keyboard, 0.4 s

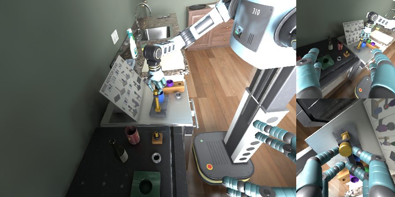R -20 494 609, 0 100 1, -80 0 59, 22, tips 18 -19 131, 19 19 131, -19 6 127, -19 -8 128. L 148 277 111, -63 36 68, 70 -11 71, 112, tips 19 66 131, 19 -66 131, -19 -66 131, -19 66 131. Base. Camera 677, -10 67 73, 99 15 0

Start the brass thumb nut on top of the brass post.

R> d5 r1 s17 e48 x15
